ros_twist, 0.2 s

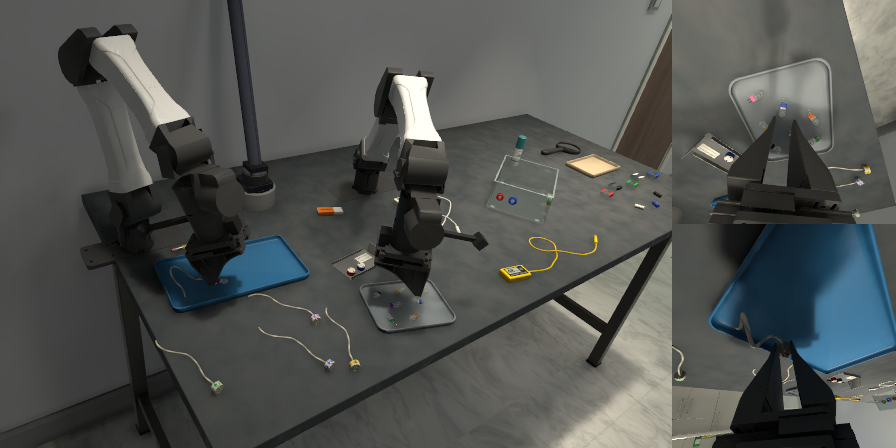R 262 -224 35, 23 30 -92, -78 62 1, 16. L 472 103 43, 1 -1 -100, 73 -69 1, 22. Camera 941 -508 634, -65 54 -54, 57 81 12

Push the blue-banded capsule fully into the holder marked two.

right_twist: {linear: {x: 0.012, y: 0.001, z: 0.000}, angular: {x: 0.00, y: -0.05, z: 0.00}}
right_gripper: {position: 0.012}
left_twist: {linear: {x: 0.000, y: 0.004, z: 0.001}, angular: {x: 0.03, y: 0.02, z: 0.02}}
left_gripper: {position: 0.022}
